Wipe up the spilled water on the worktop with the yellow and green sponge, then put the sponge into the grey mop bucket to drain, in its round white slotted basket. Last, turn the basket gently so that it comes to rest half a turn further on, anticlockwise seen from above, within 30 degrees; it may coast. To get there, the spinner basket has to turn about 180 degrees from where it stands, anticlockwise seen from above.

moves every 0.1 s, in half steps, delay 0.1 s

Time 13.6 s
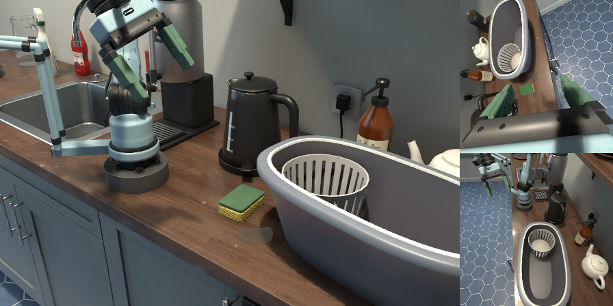C527 R474557425554583484437526427094

hold
R503506503494488500500
R507514508485472500500
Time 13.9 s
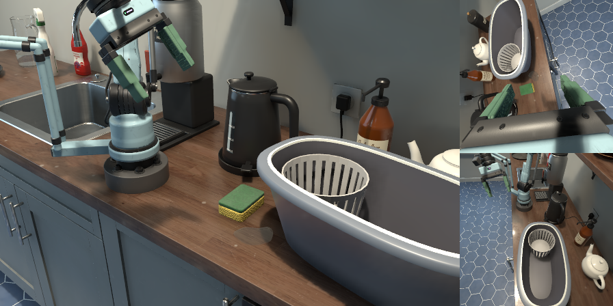C527 R474558425554583484439525425094

R511524515476452503500
R515532521468434504500
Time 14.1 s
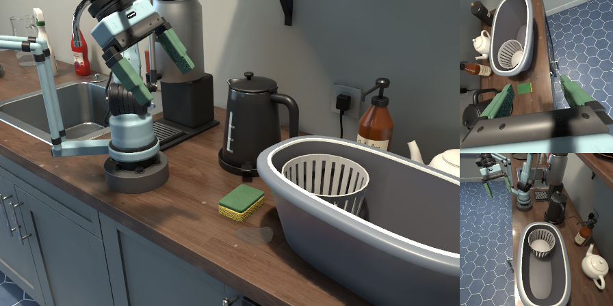C527 R475560427556582486453518414094

R518538524461422504500
R518540526457416503500
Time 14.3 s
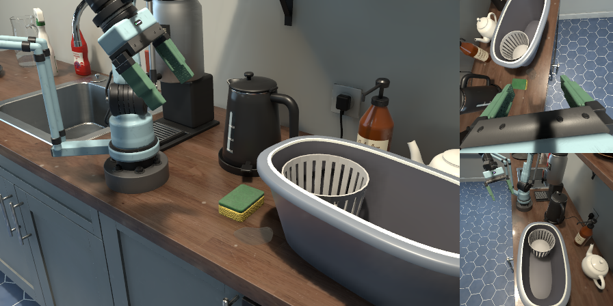C527 R477564429558581491479504402094

R517542528454412501500
R516542526456412499500
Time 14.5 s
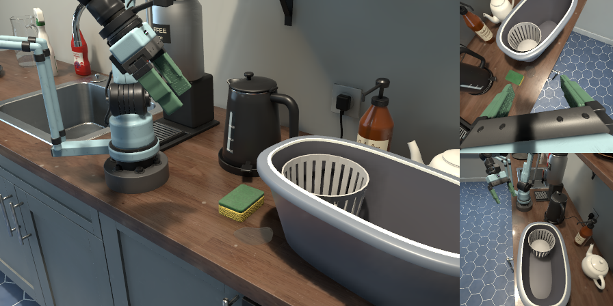C527 R479569432559581496512487402094

R519544528455412497500
R519542528455414497500
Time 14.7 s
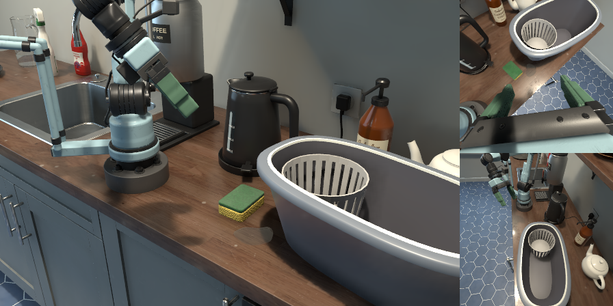C527 R481574435560580503542471414094

R517544528455412495500
R516544526453410491500
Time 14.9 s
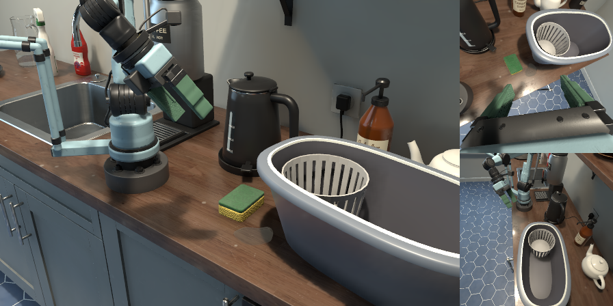C527 R483578438559580509566458438094

R516542526455412489500
R516542526455412489500
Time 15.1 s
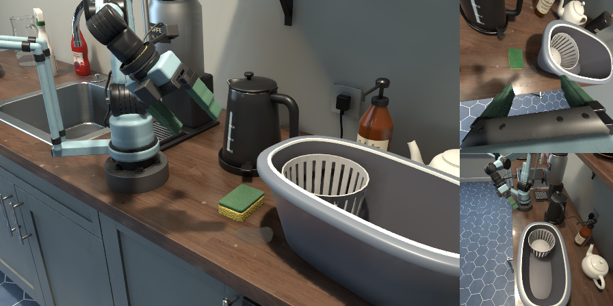C527 R485583441559580514579447470094

R515544527456414486500
R515544527455412484500
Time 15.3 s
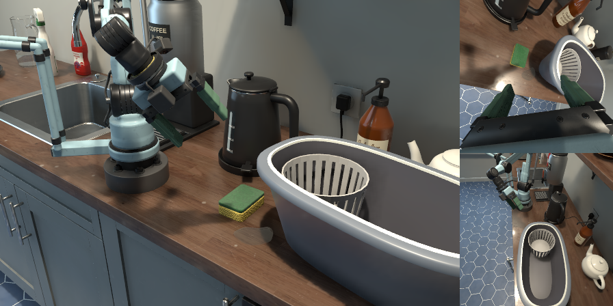C527 R487588444557580520581441506094

R516544526457412482500
R516544526459412481500
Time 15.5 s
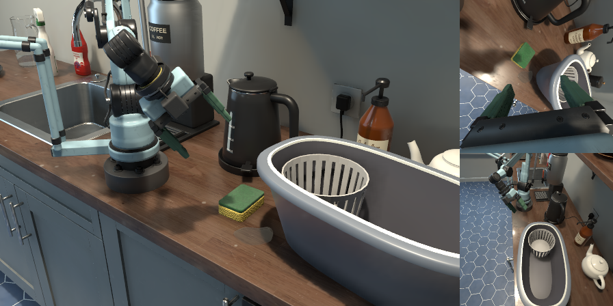C527 R489594448554580527564440548094

R515542527460412479500
R515542527461412476500
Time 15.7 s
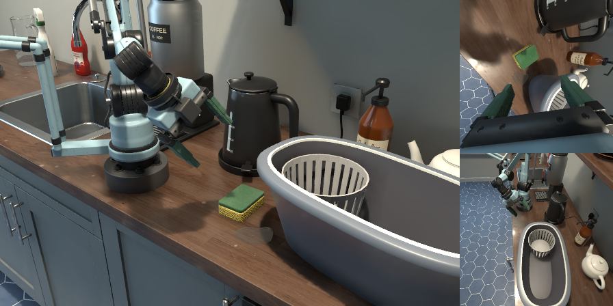C527 R490597450551580531546444569094

R515544527461414474500
R515544527463414474500
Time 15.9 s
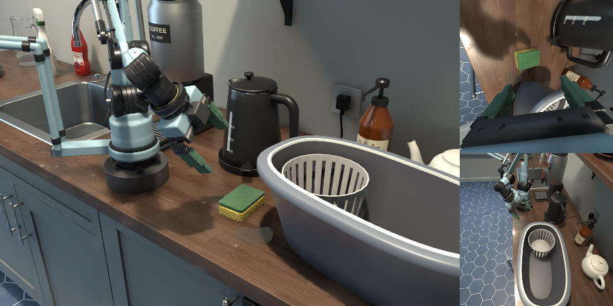C527 R492602453548580535516452587094

R514542525464412471500
R514544525466410471500
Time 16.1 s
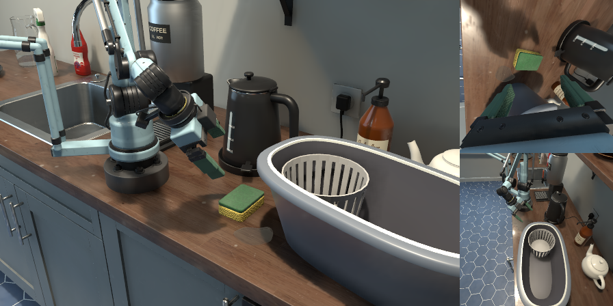C527 R494608456543581541473468591094

R513544523468416472500
R515544521470422471500
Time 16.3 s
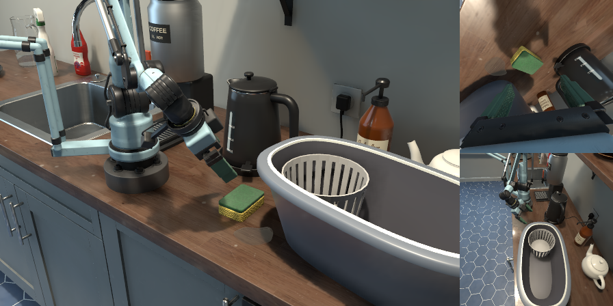C527 R495612458539581543451479584094

R519546513474434477500
R522550504480448481500
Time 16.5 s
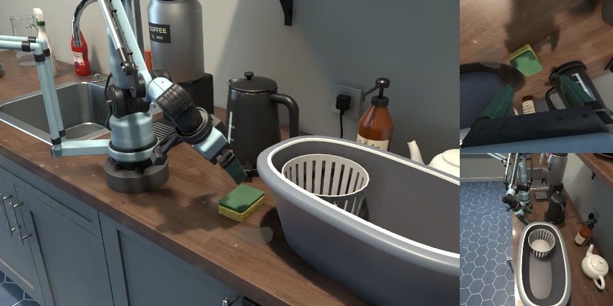C527 R497617460535582545429492570094

R522546495488466487500
R519536492494486495500
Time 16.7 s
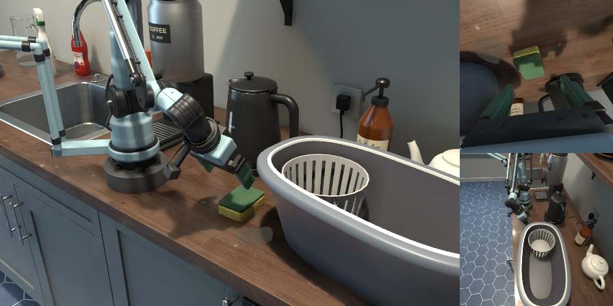C527 R499622459533583545420499560094

R512524492
hold
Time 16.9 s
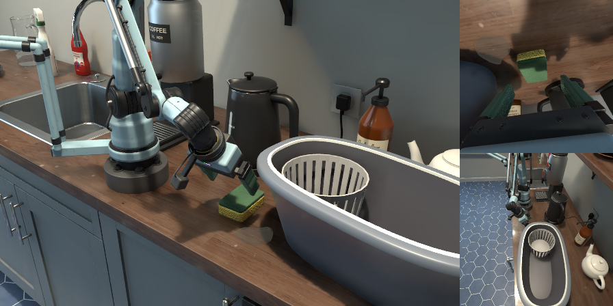C527 R501625459533583545419500559094

hold
R500502500
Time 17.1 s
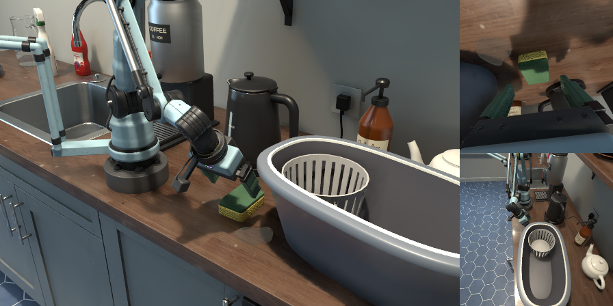C527 R501625458533583545419500559094

R504518507
R509538514498498501500
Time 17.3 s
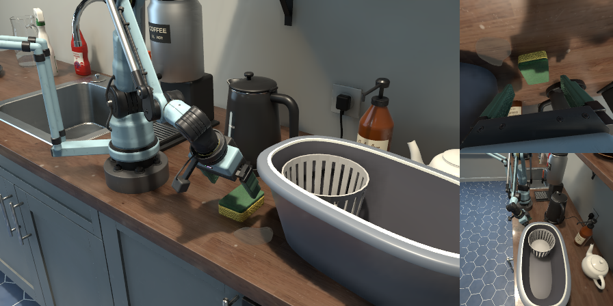C527 R501627459533583545419500559094

R512550517
R512554517498500501492
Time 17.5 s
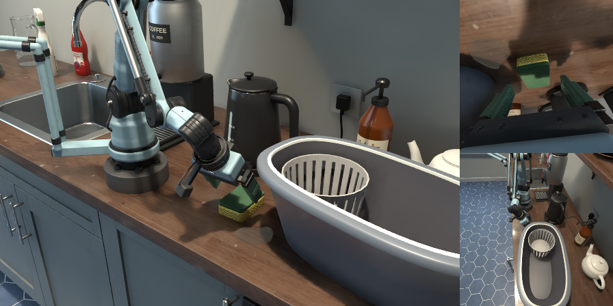C527 R503634461532583545419500558094

R509544516
R507532510499498503500
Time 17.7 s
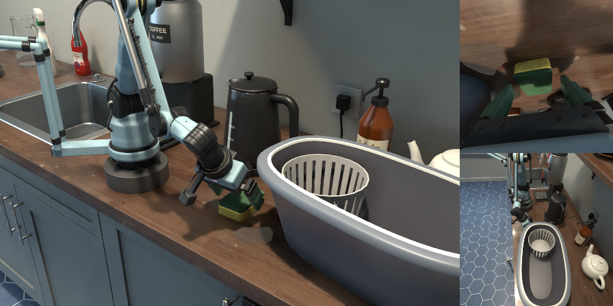C527 R504637463532584544419500558094

R504518505
R501506502500500500500
